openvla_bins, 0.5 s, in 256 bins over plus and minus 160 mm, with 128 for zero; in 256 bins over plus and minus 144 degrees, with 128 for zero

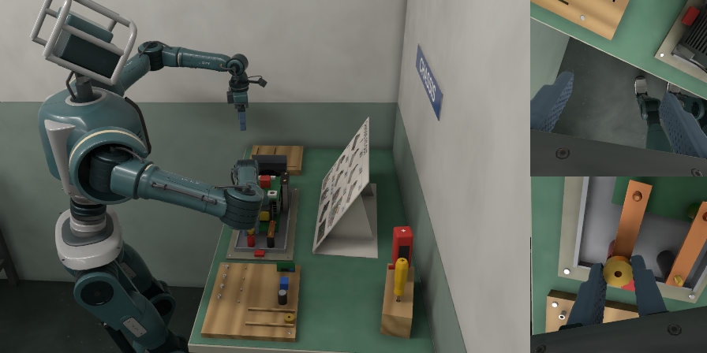R -44 161 1572, 4 86 51, 94 -21 28, 25. L -82 -196 1861, 5 86 51, 11 50 -86, 84. Base. Camera 995, -4 -86 -51

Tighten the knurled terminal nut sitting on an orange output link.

127 128 128 130 176 157 0 128 128 128 128 128 128 195 128 128 128
